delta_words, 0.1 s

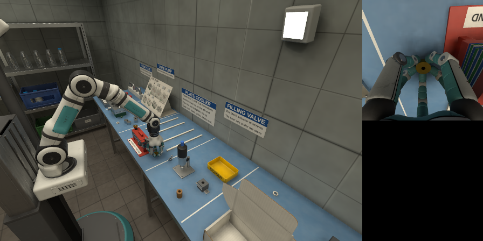R -165 769 877, 0 100 0, 36 0 93, 27, tips 0 -21 147, 21 -7 148, 12 19 148, -13 17 147, -19 -6 147. Base. Camera 786, 0 51 86, 100 0 0

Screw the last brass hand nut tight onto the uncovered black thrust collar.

R right 0 close 17t500513492i483505489m491484489r510487490l515505490 B500500500
